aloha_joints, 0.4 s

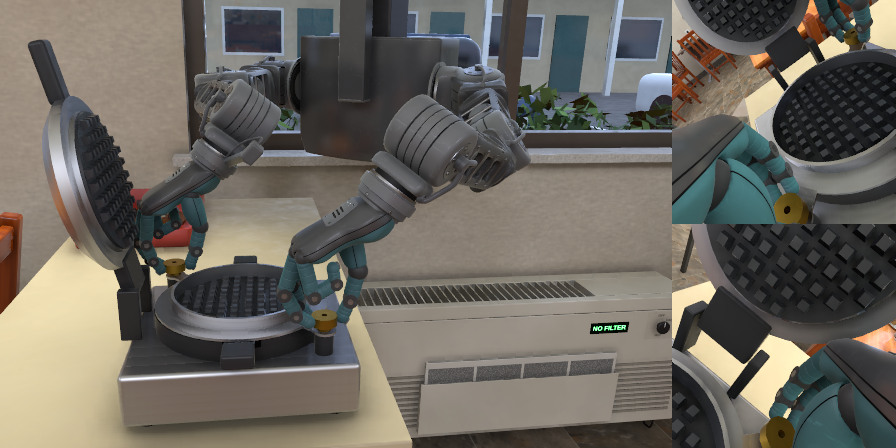R joints 89 -11 -85 36 48 -94 92, 696 16 966, 0 0 -100, 68 -74 0, 23, tips 14 26 124, 24 64 125, 6 64 125, -10 43 56. L joints 75 21 -33 36 68 -82 -52, 741 273 968, 0 0 -100, -58 81 0, 24, tips 16 -27 125, 25 -65 125, 6 -65 125, -10 -43 56. Torso joints 281. Base. Camera 1284 560 1261, -85 -43 -29, -46 89 2
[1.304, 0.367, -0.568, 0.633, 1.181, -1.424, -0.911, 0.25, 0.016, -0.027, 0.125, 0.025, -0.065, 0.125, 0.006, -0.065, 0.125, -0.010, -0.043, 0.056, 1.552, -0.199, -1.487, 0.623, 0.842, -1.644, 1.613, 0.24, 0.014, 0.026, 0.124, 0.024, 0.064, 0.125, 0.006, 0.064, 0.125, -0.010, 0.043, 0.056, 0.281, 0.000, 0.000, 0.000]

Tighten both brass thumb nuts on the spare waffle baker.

[1.131, 0.478, -0.619, 1.078, 0.870, -1.307, -0.073, 0.29, 0.016, -0.026, 0.124, 0.025, -0.068, 0.125, 0.006, -0.068, 0.125, -0.010, -0.042, 0.056, 1.533, 0.096, -1.492, 1.063, 0.895, -1.376, 1.225, 0.32, 0.014, 0.023, 0.124, 0.024, 0.068, 0.125, 0.006, 0.068, 0.125, -0.010, 0.044, 0.056, 0.283, 0.000, 0.000, 0.000]
